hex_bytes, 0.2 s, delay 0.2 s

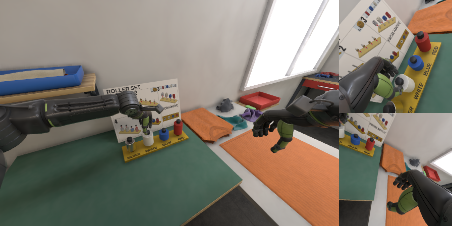R 300 264 267, 0 100 -1, -8 1 100, 49, tips 14 15 124, 21 79 125, 4 79 125, -13 80 122, -28 81 110. L -109 372 453, 0 100 0, -14 0 -99, 36, tips 15 -22 124, 21 -72 125, 4 -73 126, -13 -73 122, -28 -75 109. Base. Head 0 32. Camera 495, 0 52 85, 100 0 0

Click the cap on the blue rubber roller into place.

8008008008008008007BB8008008008008008008008008008008008008008008007FE7FD82B800800800A07800800800800800800800800800800800800800800800800800800800800
